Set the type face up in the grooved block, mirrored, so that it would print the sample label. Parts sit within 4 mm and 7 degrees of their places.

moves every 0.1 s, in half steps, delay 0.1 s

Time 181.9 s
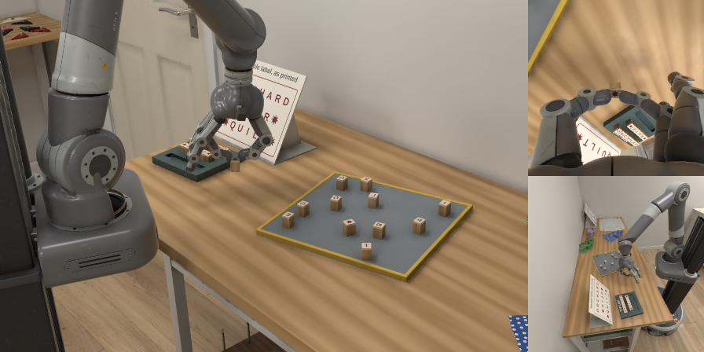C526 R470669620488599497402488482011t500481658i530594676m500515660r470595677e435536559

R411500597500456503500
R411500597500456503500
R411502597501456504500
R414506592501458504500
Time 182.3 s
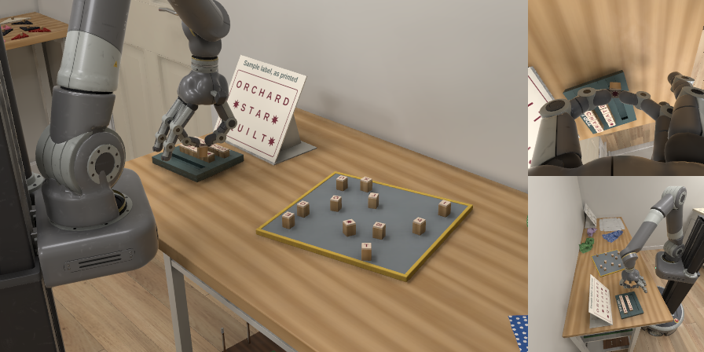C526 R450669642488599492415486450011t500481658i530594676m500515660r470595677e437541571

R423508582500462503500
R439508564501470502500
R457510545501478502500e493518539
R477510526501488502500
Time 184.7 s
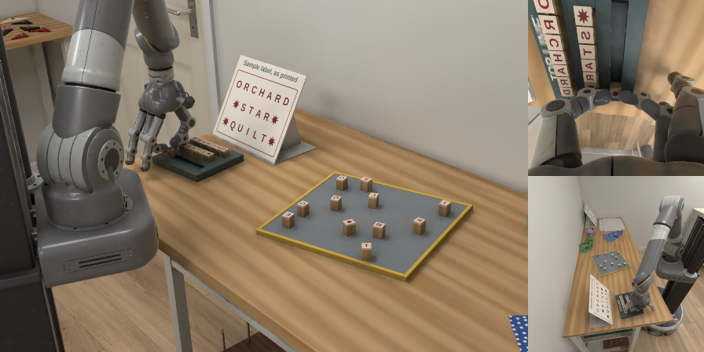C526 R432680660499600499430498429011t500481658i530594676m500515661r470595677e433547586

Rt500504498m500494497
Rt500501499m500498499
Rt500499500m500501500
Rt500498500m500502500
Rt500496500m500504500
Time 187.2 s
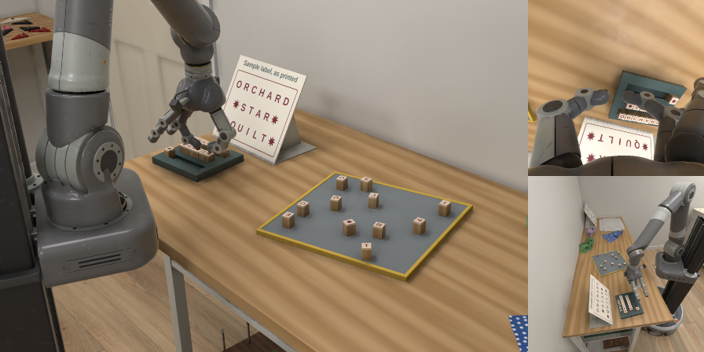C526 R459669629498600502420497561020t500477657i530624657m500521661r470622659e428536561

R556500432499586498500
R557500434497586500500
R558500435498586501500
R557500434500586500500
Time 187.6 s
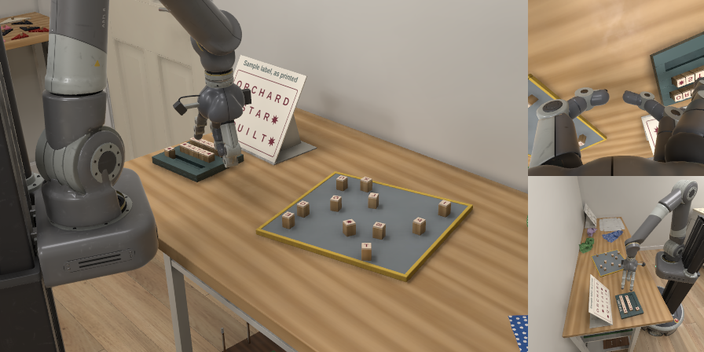C526 R473669612499600503485497599020t500477657i530624657m500521661r470622659e428534553

R556498435499586498500
R556500435499588498500
R558500435499588498500
R557500434500586500500
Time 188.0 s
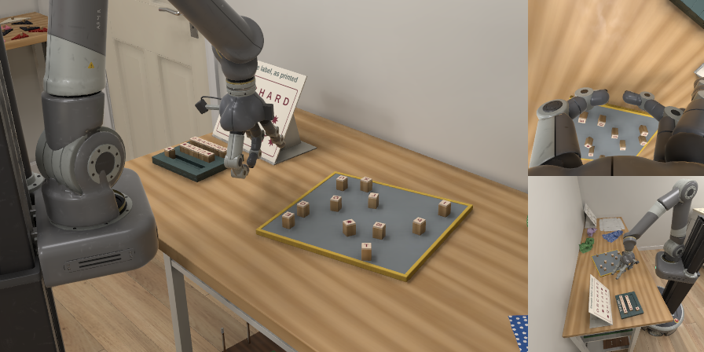C526 R486669597501600503551497586020t500477657i530624657m500521661r470622659e428533550

R557500434500586500500
R556500435499586498500
R556500435499586498500
R558500435499586498500e513504510
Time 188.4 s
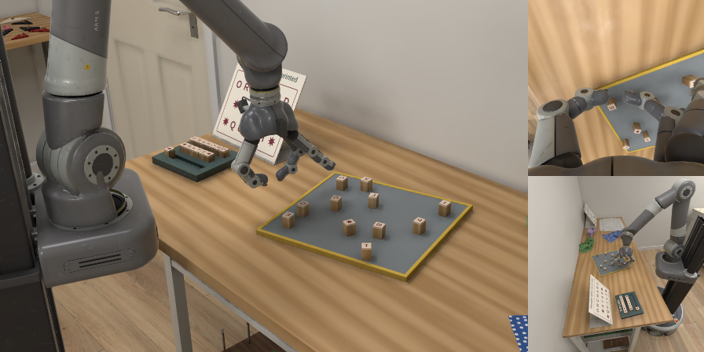C526 R497669584503600502590497543020t500477657i530624657m500521661r470622659e430533549

R558500435499586498500
R557500437499586498500
R557500434499588498500
R557500434499588498500
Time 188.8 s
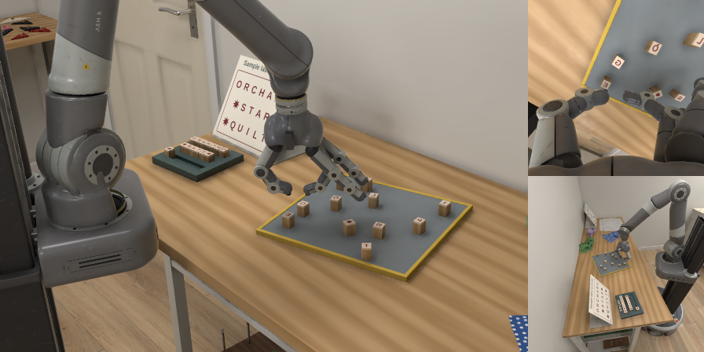C526 R509669570503600500597497476020t500477657i530624657m500521661r470622659e434535551

R558500435499586498500
R558502435499586498500
R557506434499586498500
R557506437499586498500
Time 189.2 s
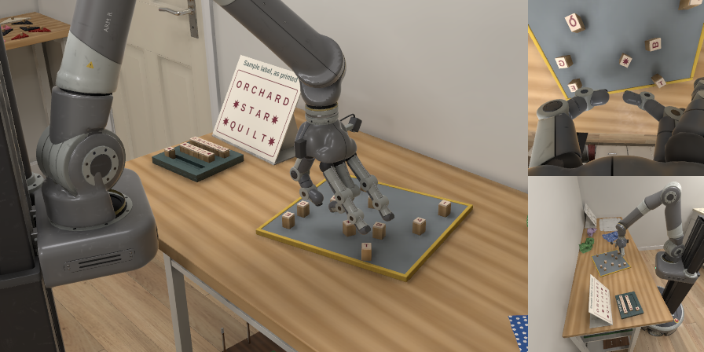C526 R524670553502600497553497415020t500477657i530624657m500521661r470622659e445539557

R555506438499582498500e552528536
R552508443499574498500
R539508456499558498500
R528508468499540498500
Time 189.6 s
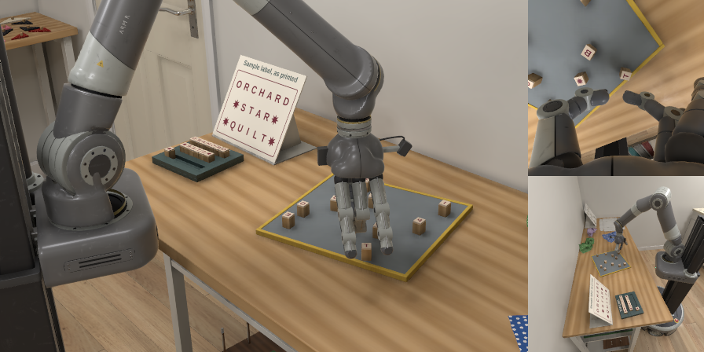C526 R534671542500600496503496400020t500477657i530624657m500521661r470622659e454544562

R515506483499522498500
R507506492500510500500
hold
hold
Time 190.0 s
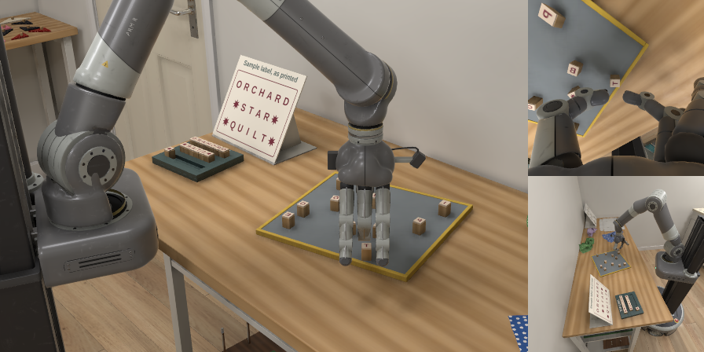C526 R537673538499600496487496401020t500477657i530624657m500521661r470622659e460547564

hold
R502520499
R504538499
R506536501
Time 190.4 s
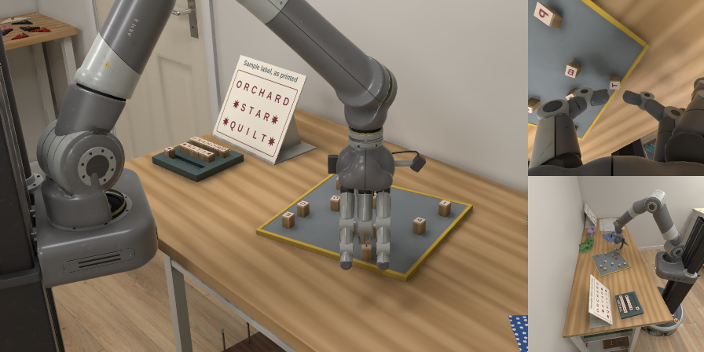C526 R537676538499600496488496401020t500477657i530624657m500521661r470622659e461548564

R503524500
R500514500
R500508500t500504500m500495499r500503497
Rt500505500m500494499
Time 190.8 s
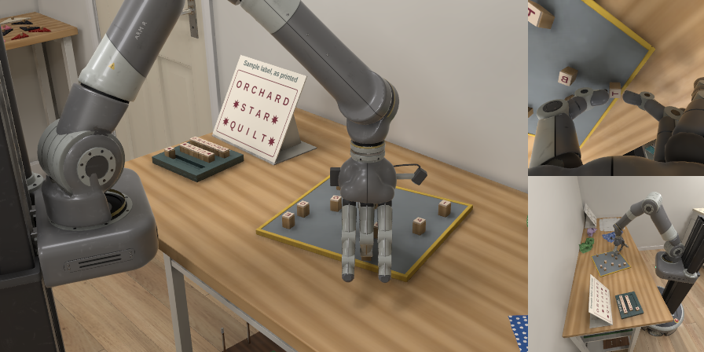C526 R538681538499600496488496401019t500478657i530624657m500520660r470622659e465550566

R500500500
Rt500504500m500495500r500503497
Rt500499500m500499500
Rt500500499i500498502m500497498r500502498
Rt500502498i500495505m500494497r500499501
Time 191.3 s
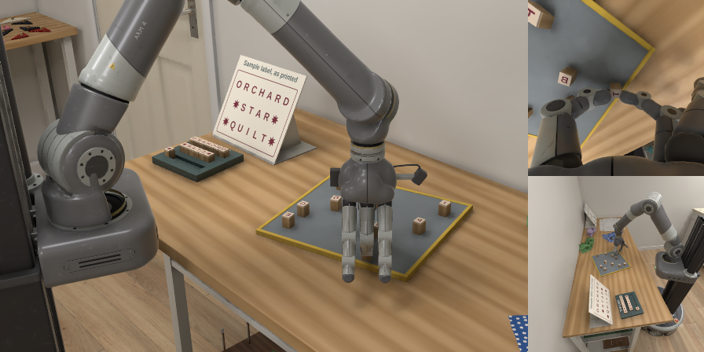C526 R538681538499600496488496401012t500480658i530624657m500516660r470621660e465550566

Rt500504497i500493506m500493496r500494504
R500498500t500504498i500492506r500492506
R500490500t500505498i500492506m500492497r500492506
R500478500i500492506r500492505
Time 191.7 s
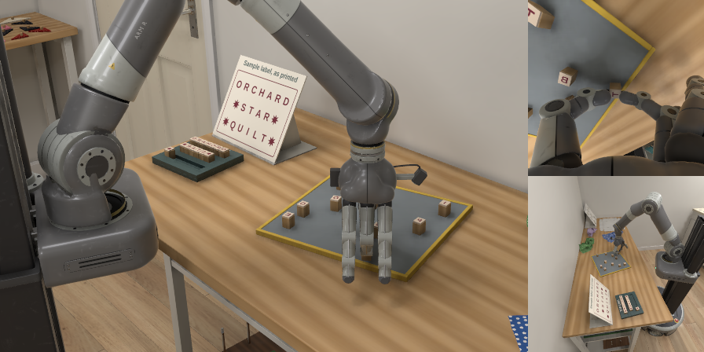C526 R538680538499600496488496401012t500480658i530616664m500515660r470614666e465550566

R499462498i500492505r500492505
R498454501i500492505r500493504
R490464510500502500500i500492505r500492504
R477482526498506501500i500492505r500493504
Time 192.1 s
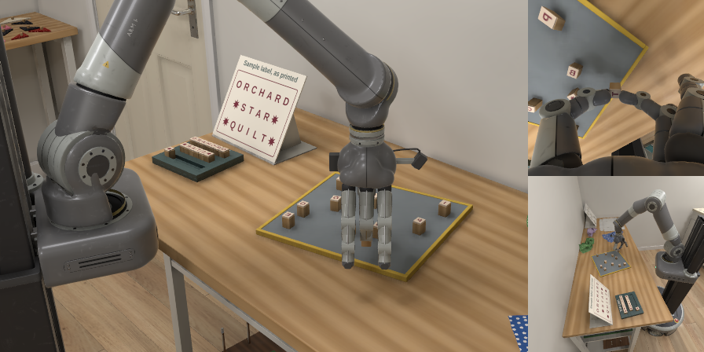C526 R537671539500600496487496401011t500480658i530606671m500515660r470603672e459546564

R456490551497510500500i500492504r500494503
R436490577497512500500r500495502
R422488591497514502500
R417492597497514502500i500496501r500497501
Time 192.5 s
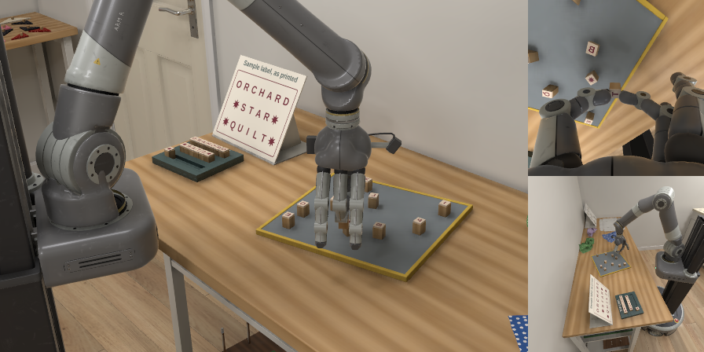C526 R524669554499600494478494403011t500480658i530598675m500515660r470596676e445541566

R415496599497516502500
R412498598497516502500
R413500600497516502500
R413502600497516502500
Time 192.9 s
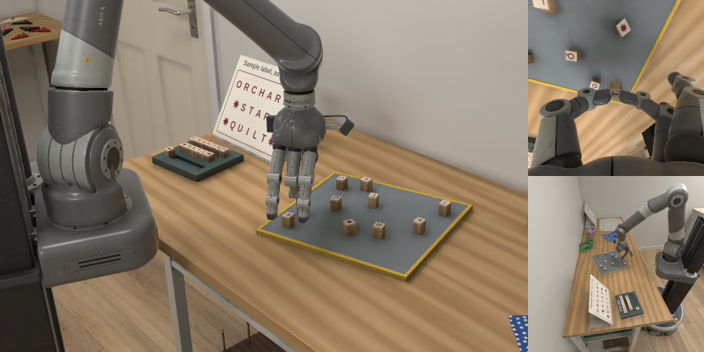C526 R505668577498600492467492406011t500480658i530594676m500515660r470595676e431538566

R415500599497516502500
R415500599500516503500
R415500599500516503500
R415500599498516504500
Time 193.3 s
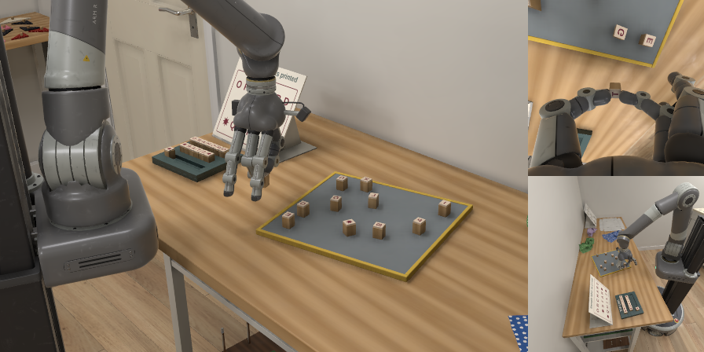C526 R486668599496599490455490411011t500480658i530594676m500515660r470595676e422537568

R415500601498516504500
R415500599500516503500
R415500599500516503500e460516537
R415500599500516503500
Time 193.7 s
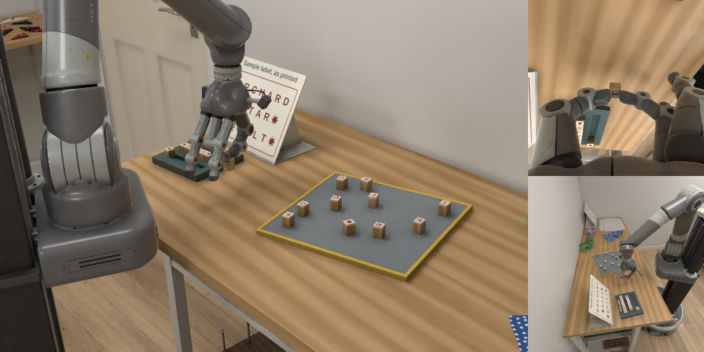C526 R469668618494599489446488417011t500480658i530594676m500515660r470595676e416539573

R415502601500516503500
R417502597500514503500
R421504594500514503500
R426508587500514503500
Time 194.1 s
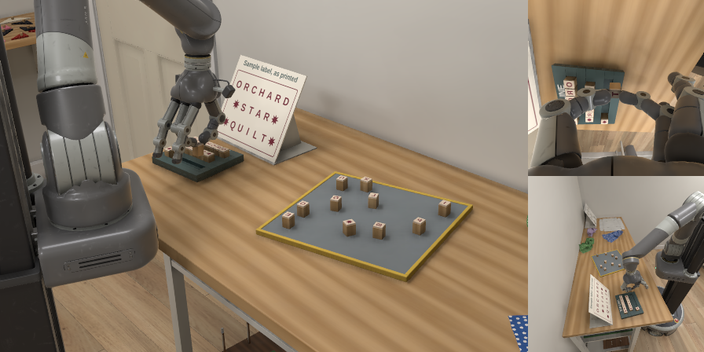C526 R450669640491599489436486424011t500480658i530594676m500515660r470595676e407544583

R443510569500510503500
R461510547500508503500
R480510526
R493510513
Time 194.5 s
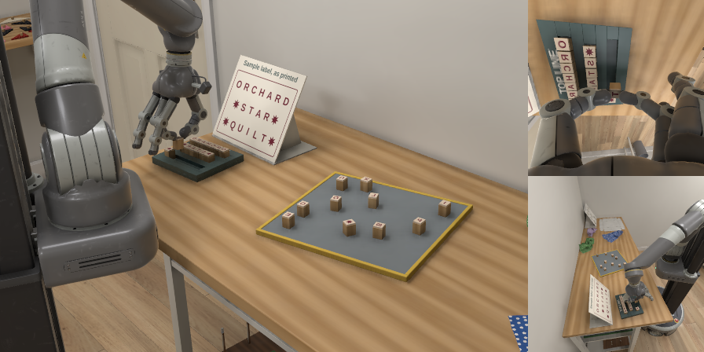C526 R438671654489599488431484430011t500480658i530594676m500515660r470595676e401550592

R500508503
R502502499503500500500
hold
R500498500
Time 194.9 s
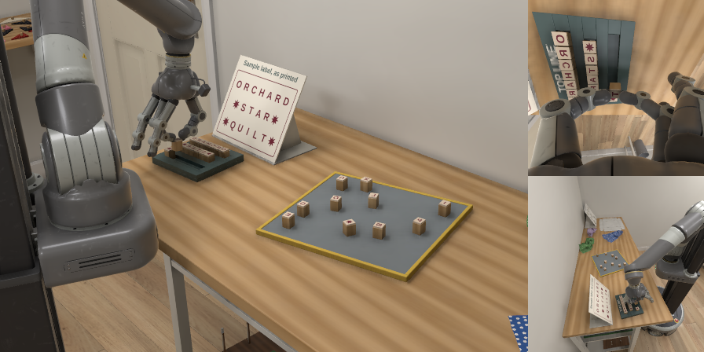C526 R438672655489599489431484430011t500480658i530594676m500515660r470595676e401551592

R498502501
R492514509497500502500
R487526516494500505500
R491528515495500504500
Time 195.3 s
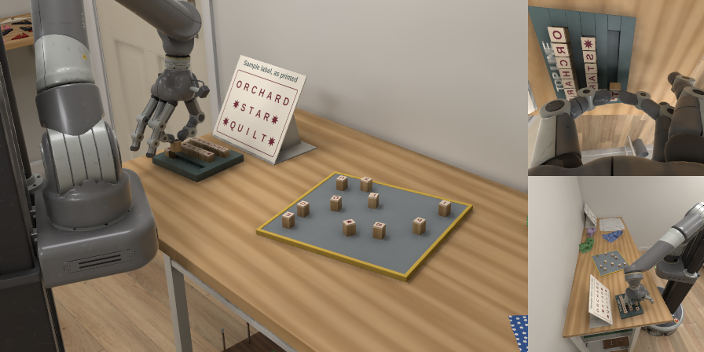C526 R436675657487598487431481430011t500480658i530594676m500515660r470595676e401553596

R497520505
R500510500
R501504502
R502504503
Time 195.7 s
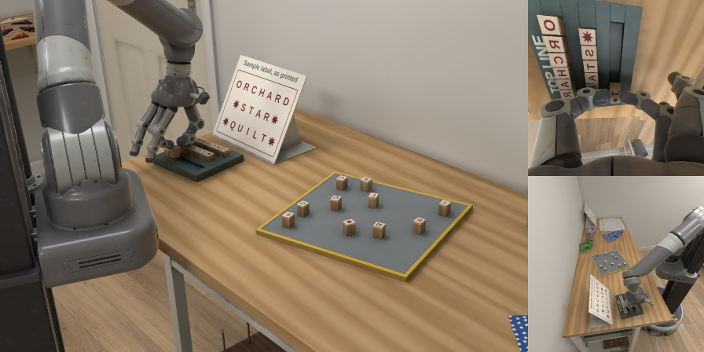C526 R436678657486598486431480430011t500480658i530594676m500515660r470595676e401555598

R503502500503500498500
R499504498509500493500
R495506497514500486500
R493508495516500485500
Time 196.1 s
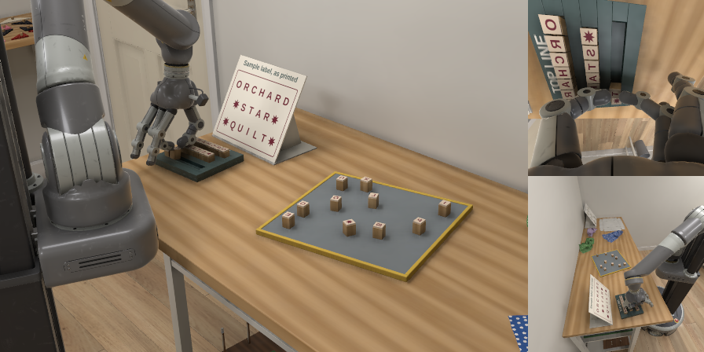C526 R436679658492599492430489429011t500480658i530594676m500515660r470595676e398553595

R492510493514500486500e463488473
R496506495508500491500
hold
hold
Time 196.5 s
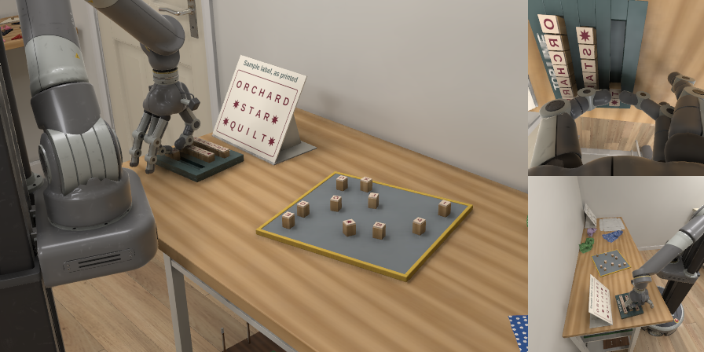C526 R435680657499600499430498429011t500480658i530594676m500515660r470595676e393552592

R500502500500500500500
hold
hold
Rt500504498m500495497
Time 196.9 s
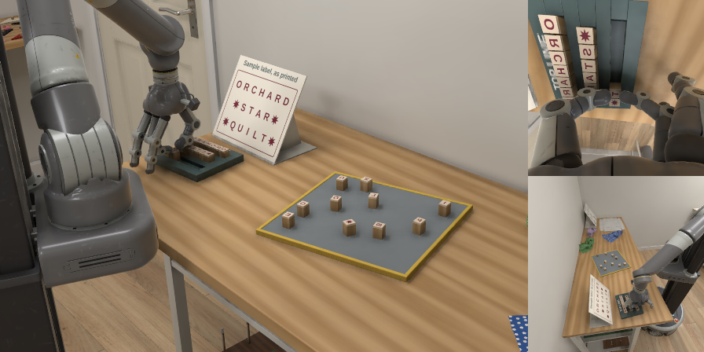C526 R435680657499600499430499429011t500480658i530594676m500515660r470595676e393552591

Rt500501499m500498499
Rt500499500m500501500
Rt500497500m500502500
R500500500t500496500m500504500
Rt500496500m500504500
Rt500496501i500504498m500504500r500504498
hold
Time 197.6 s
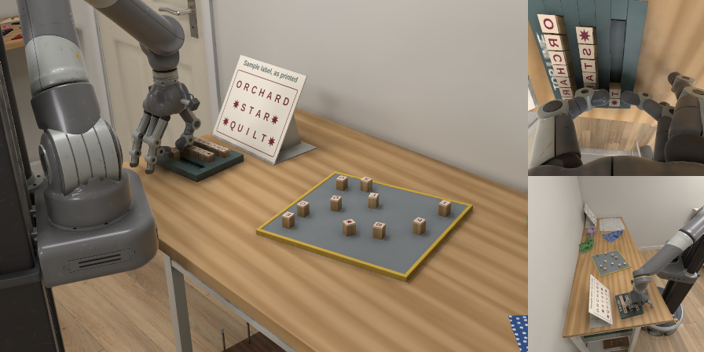C526 R435680657499600499430498429019t500477657i530595676m500519660r470595676e393552591

R500498500t500497501
R500488500t500497501
R500476500
R500464500t500501500i500511495r500512494e495490484
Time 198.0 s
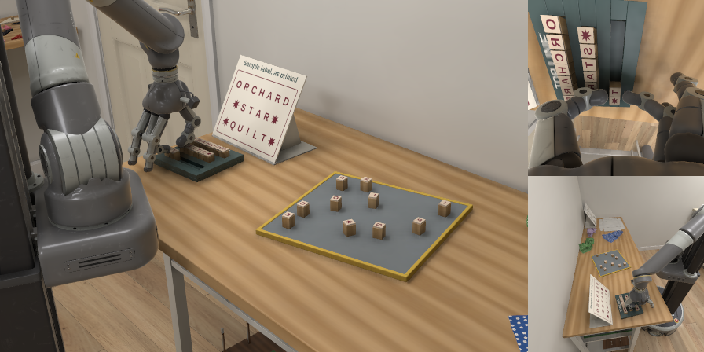C526 R435679657499600499430498429022t500475658i530598674m500521660r470598674e393551591

R502460499t500502500i500514492r500516491e492490481
R512470493i500519488r500516490
R529484482500498500500t500502500i500516489r500514489
R555490466500494500500i500512491r500511492
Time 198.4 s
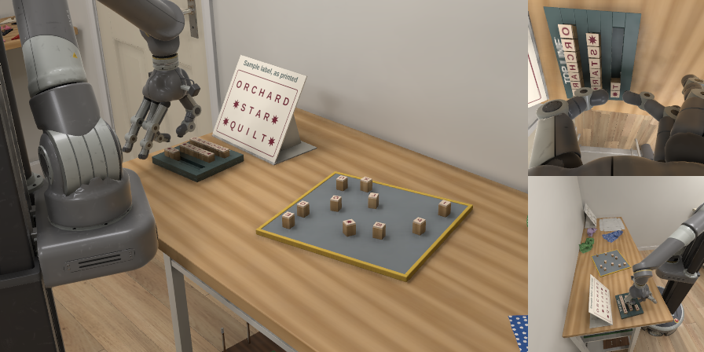C526 R438671655499600499430499428021t500476658i530618663m500521660r470617663e394548586

R579488452498492501500i500506495r500507494
R596490441498490501500i500503497r500504497
R604492438500490500500
R604496435500490500500
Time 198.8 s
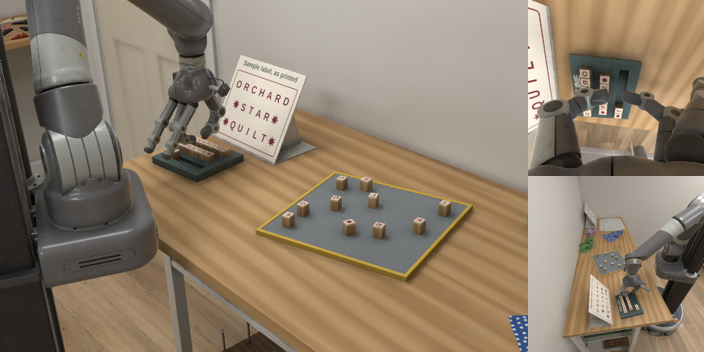C526 R455669645498600499435498424020t500477658i530624658m500521660r470625657e401545584

R606498433497490500500
R607500435497490500500i500501500
R605500436499490498500
R604500435499490498500
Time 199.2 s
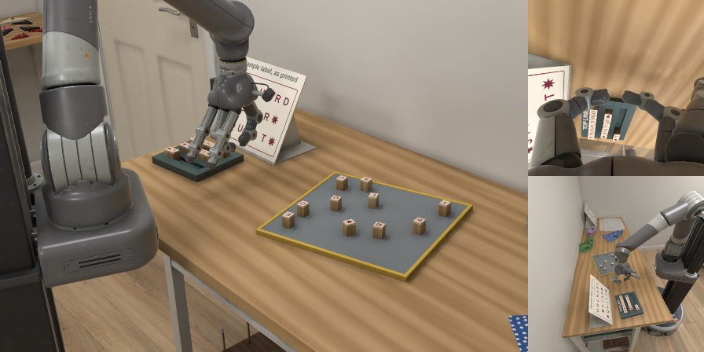C526 R482669628498600498442497418020t500477658i530625656m500521660r470625657e416544583

R604500435500490500500
R607500435500490500500
R607500435499490498500
R605500436499490498500
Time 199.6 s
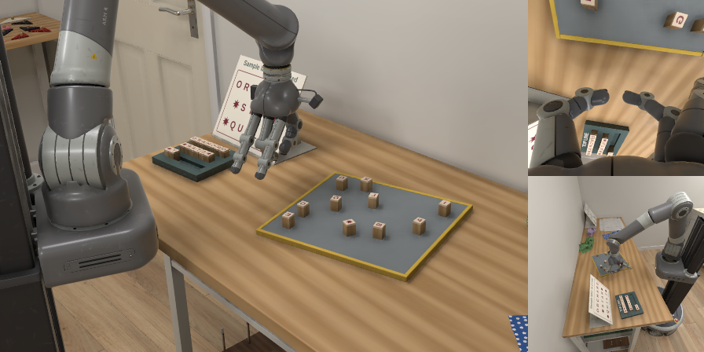C526 R502669615498600497449497414020t500477658i530625657m500521660r470625657e426545585

R604500435499492498500
R604500435499492498500
R604500435500490500500
R601502440500490500500
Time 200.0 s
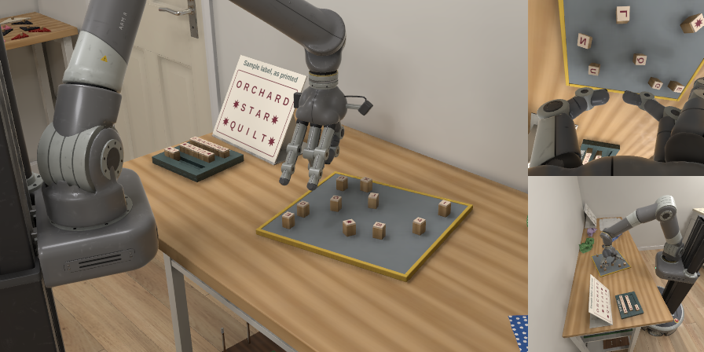C526 R525669600498600496455496411020t500477658i530625657m500521660r470625657e441550587

R592506445499492498500
R570510457500494497500
R549510468502494499500
R526510482
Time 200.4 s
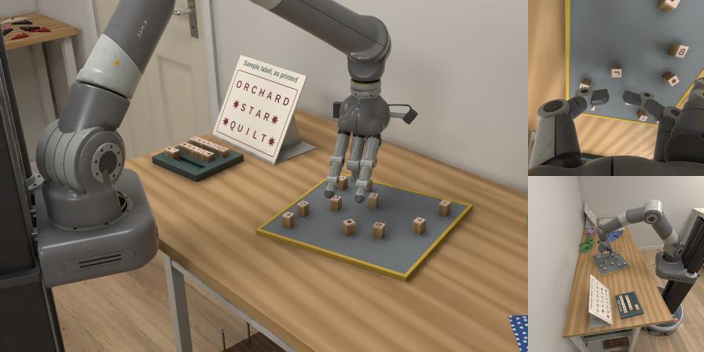C526 R543671589498600496461496408020t500477658i530625657m500521660r470625657e456556586

R512512493
hold
R500502500499500498500
hold
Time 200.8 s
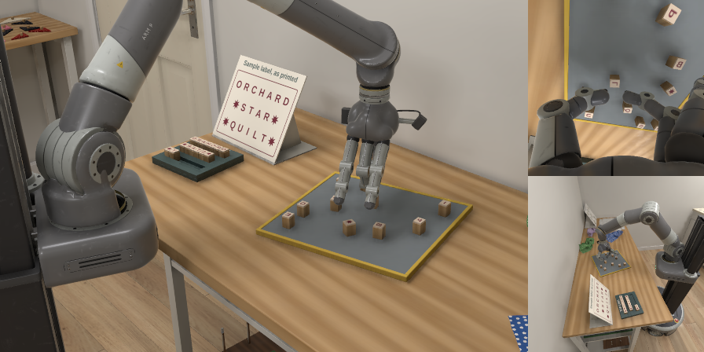C526 R546673587498600496462496408020t500477658i530625657m500521660r470625657e460558586

hold
R504518499
R506536498500498500500
R504536499
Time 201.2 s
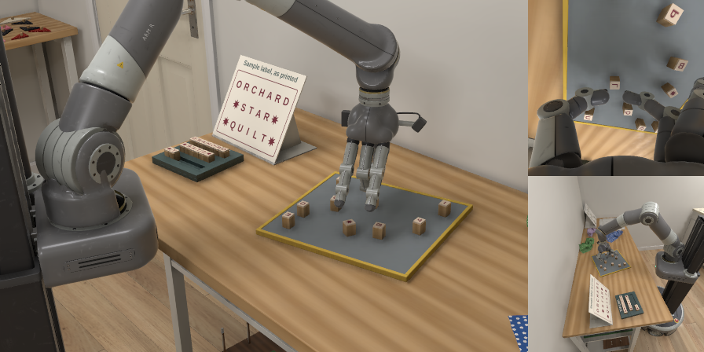C526 R547677587498600496462495407020t500477658i530625657m500521660r470625657e461560587

R502524499
R499514498
R500508500t500504500m500495500
Rt500505500
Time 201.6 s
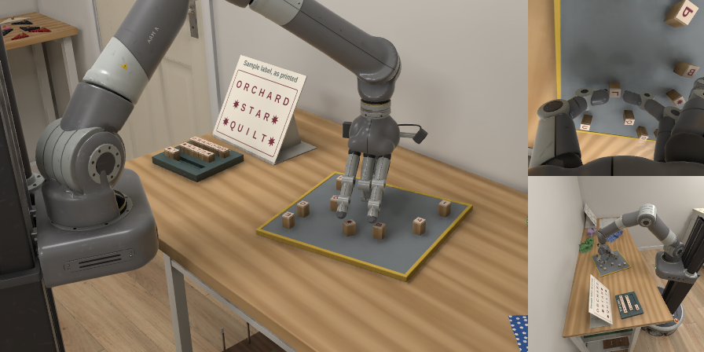C526 R547681587498600496463495407019t500478658i530625657m500520660r470625657e463562588

Rm500495500
Rt500504500m500494500
Rt500499499m500498499
Rt500501498i500498502m500496497r500499501
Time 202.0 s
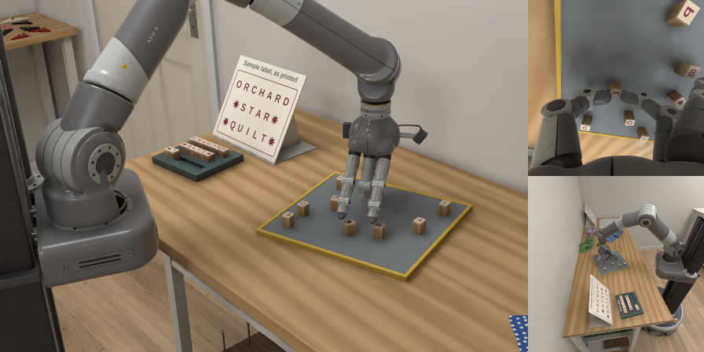C526 R547680587498600496463495407012t500481659i530625657m500516661r470625657e463562588

Rt500502498i500495504m500495497r500495504
Rt500503498i500493506r500493506
Rt500505498i500492506m500494497r500492506
R500490500i500492506m500493497r500492506
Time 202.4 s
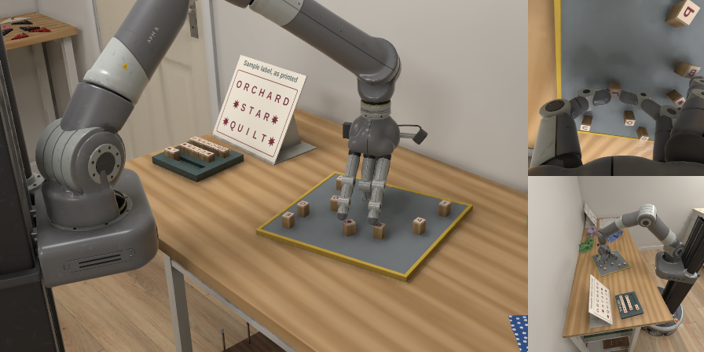C526 R547681587498600496463495407012t500480658i530618663m500515660r470618663e463562588

R500478500t500506497i500492506r500492506
R500462500i500492505m500492496r500492505
R497452500i500492505r500492505
R485464507i500492505r500492505
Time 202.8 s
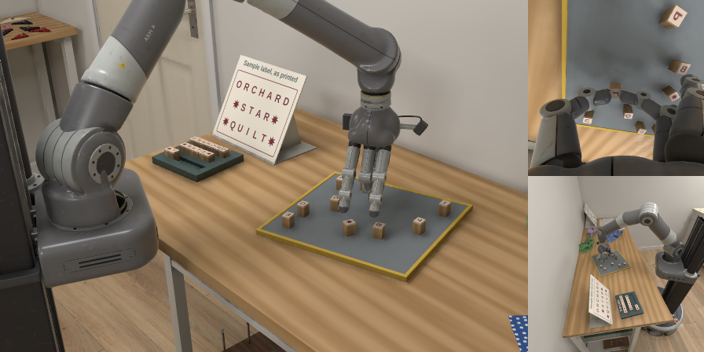C526 R547674587499600496463496407011t500480658i530609669m500515660r470609669e461560587

R471480518500502500500i500492505r500492505
R443488535498506501500i500492504r500493504
R416488552497510502500
R398490561496512501500
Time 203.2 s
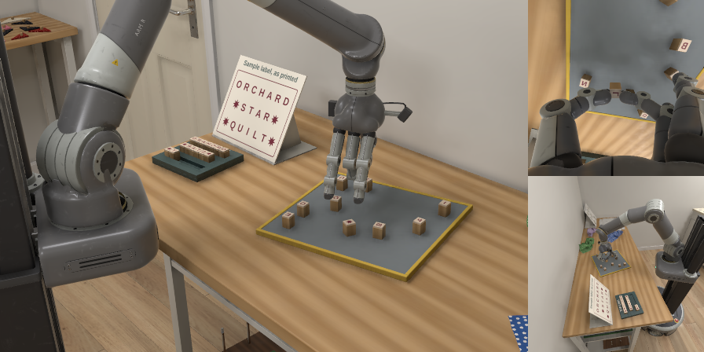C526 R535669595498600495458495409011t500480658i530598675m500515660r470600675e450553587

R390494565496512501500i500496502r500498501
R389496566495512504500
R387498567495512504500
R388500569497512502500
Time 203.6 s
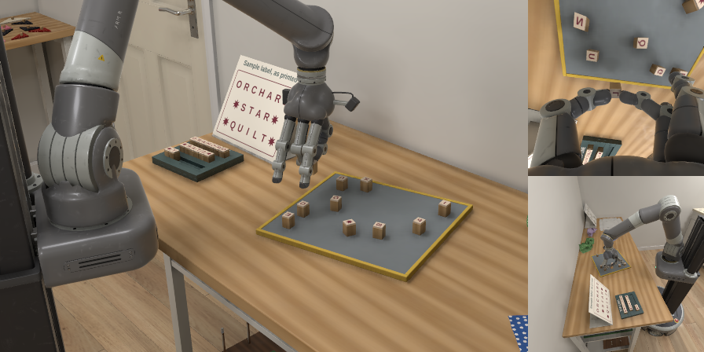C526 R510668610497600493450492414011t500480658i530595676m500515660r470598675e432548588

R388500569497510502500
R389500566497512505500
R389502566497512505500
R390500567497512502500
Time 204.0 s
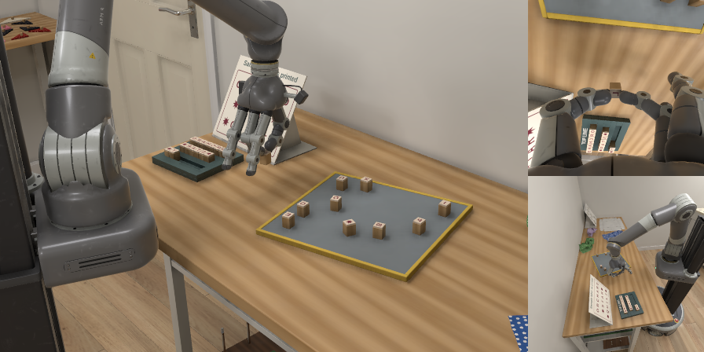C526 R485668625494599491442489419011t500480658i530594677m500515660r470598675e419546588

R387500567497512502500
R387500567498512504500
R392502566498510504500
R395504564498510504500
